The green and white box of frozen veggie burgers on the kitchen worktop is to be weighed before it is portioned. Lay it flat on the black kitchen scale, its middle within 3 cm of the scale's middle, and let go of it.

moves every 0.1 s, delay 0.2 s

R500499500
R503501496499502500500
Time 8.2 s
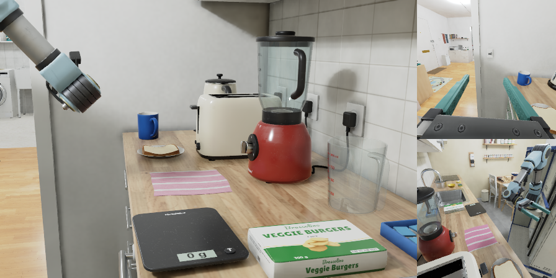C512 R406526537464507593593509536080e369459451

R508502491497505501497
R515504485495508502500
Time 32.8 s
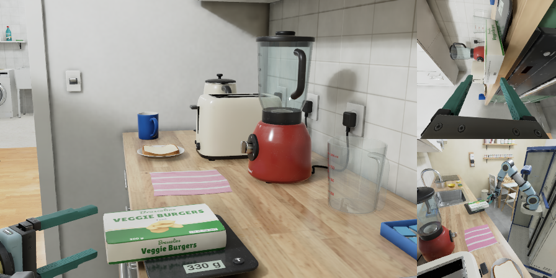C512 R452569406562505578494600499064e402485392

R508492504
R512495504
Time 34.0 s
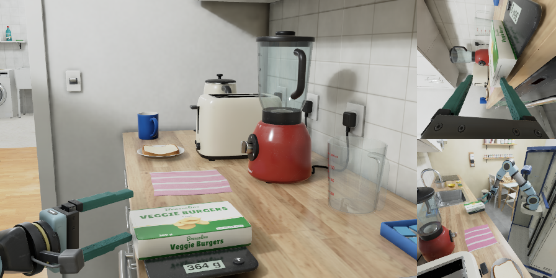C512 R467564411562505578494600499064e401482396

R495498494
R489496486500500500503
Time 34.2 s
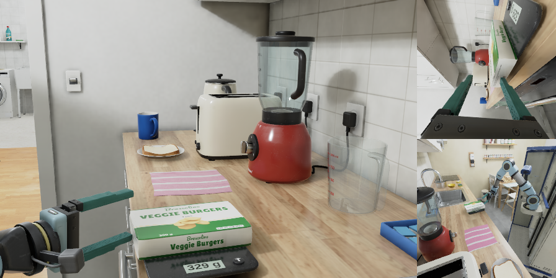C512 R467564411562505578494600499064e401482396

R482493478
R478489473500500500510
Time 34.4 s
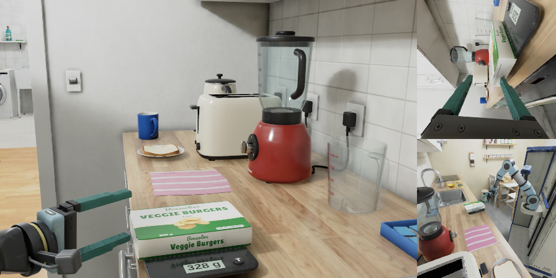C512 R465564409562505578494600499064e401482396

R478483472
R479480474500500500504
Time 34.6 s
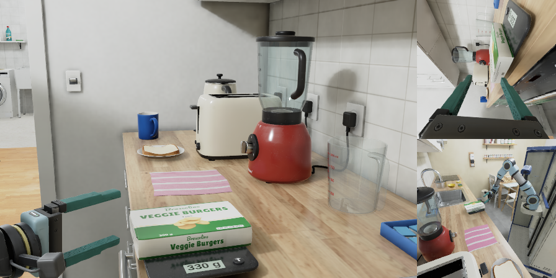C512 R461562404562505578494600499072e399482394

R484483480
R489487487
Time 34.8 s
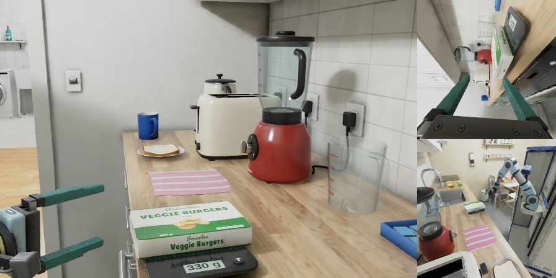C512 R457559398562505578494600499080e396480392

R495494494
R498498498
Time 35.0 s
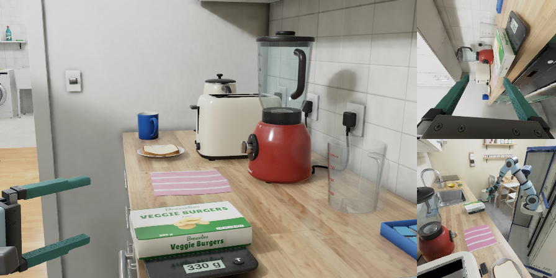C512 R454555395562505578494600499080e392478391

hold
hold
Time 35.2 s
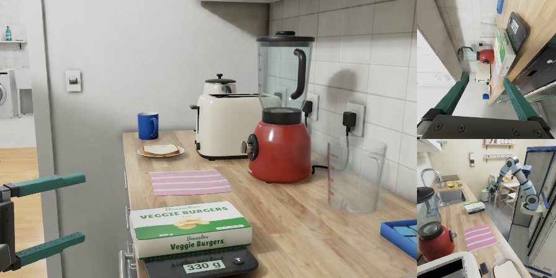C512 R453554394562505578494600498080e391478391

R500499500
hold
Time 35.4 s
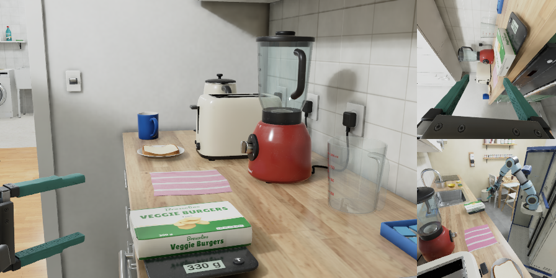C512 R453554394562505578494600499080e391478391

hold
hold
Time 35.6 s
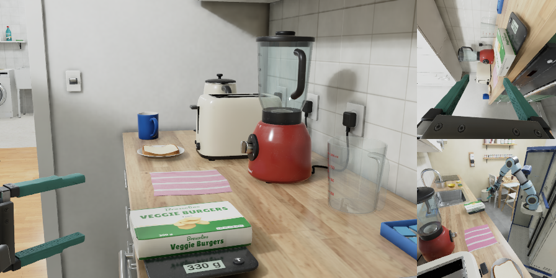C512 R453554393562505578494600499080e391478391

hold
hold
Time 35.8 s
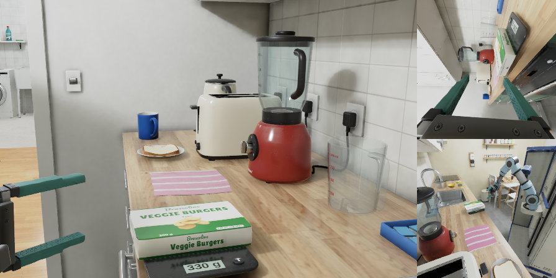C512 R453554393562505578494600499080e391478391

done
